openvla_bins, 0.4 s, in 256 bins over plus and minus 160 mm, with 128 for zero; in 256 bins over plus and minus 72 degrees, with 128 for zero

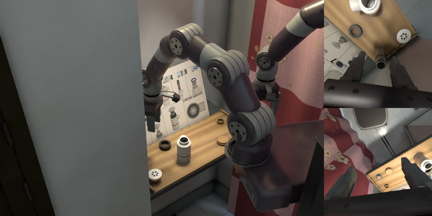R 342 19 1363, 3 80 61, -98 15 -15, 94. L -31 62 1511, 3 79 61, -31 59 -75, 53. Base. Camera 1182, -2 -79 -61

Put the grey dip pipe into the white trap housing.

128 128 128 128 128 128 255 90 148 140 127 74 86 143 128 128 128
